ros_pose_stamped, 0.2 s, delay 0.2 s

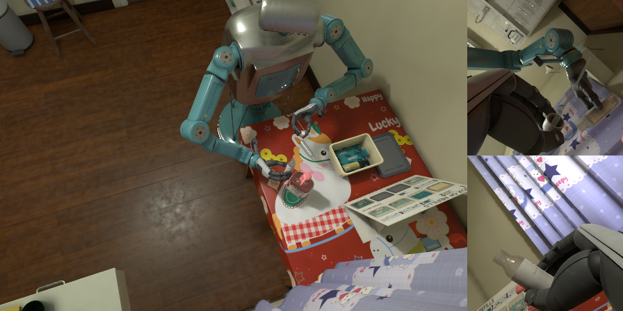R 554 -135 888, 42 90 11, 83 -43 36, 25, tips 15 25 125, 20 65 126, 4 65 125. L 434 -19 933, 88 -46 9, 46 89 6, 17, tips 16 -28 124, 22 -62 126, 4 -58 125. Base. Camera 834 -537 2061, -34 17 -93, 39 92 3
right_pose: {position: {x: 0.5537, y: -0.1352, z: 0.8876}, orientation: {x: -0.489, y: -0.456, z: -0.690, w: 0.276}}
right_gripper: {position: 0.0251}
right_thumb: {thumb_x: 0.0153, thumb_y: 0.0249, thumb_z: 0.1246}
right_index: {index_x: 0.0200, index_y: 0.0646, index_z: 0.1256}
right_middle: {middle_x: 0.0039, middle_y: 0.0652, middle_z: 0.1254}
left_pose: {position: {x: 0.4342, y: -0.0191, z: 0.9327}, orientation: {x: 0.181, y: 0.650, z: -0.152, w: 0.722}}
left_gripper: {position: 0.0167}
left_thumb: {thumb_x: 0.0158, thumb_y: -0.0284, thumb_z: 0.1244}
left_index: {index_x: 0.0217, index_y: -0.0619, index_z: 0.1255}
left_middle: {middle_x: 0.0040, middle_y: -0.0583, middle_z: 0.1254}
base: {forward: 0.0000, left: 0.0000, turn_left: 0.000}

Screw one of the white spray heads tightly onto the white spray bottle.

right_pose: {position: {x: 0.4854, y: -0.0850, z: 0.8647}, orientation: {x: -0.501, y: -0.327, z: -0.724, w: 0.345}}
right_gripper: {position: 0.0100}
right_thumb: {thumb_x: 0.0163, thumb_y: 0.0449, thumb_z: 0.1196}
right_index: {index_x: 0.0198, index_y: 0.0506, index_z: 0.1209}
right_middle: {middle_x: 0.0040, middle_y: 0.0602, middle_z: 0.1233}
left_pose: {position: {x: 0.4276, y: -0.0746, z: 1.0101}, orientation: {x: 0.169, y: 0.529, z: -0.167, w: 0.815}}
left_gripper: {position: 0.0017}
left_thumb: {thumb_x: 0.0175, thumb_y: -0.0434, thumb_z: 0.1203}
left_index: {index_x: 0.0207, index_y: -0.0537, index_z: 0.1229}
left_middle: {middle_x: 0.0041, middle_y: -0.0525, middle_z: 0.1226}
base: {forward: -0.0001, left: -0.0001, turn_left: 0.000}
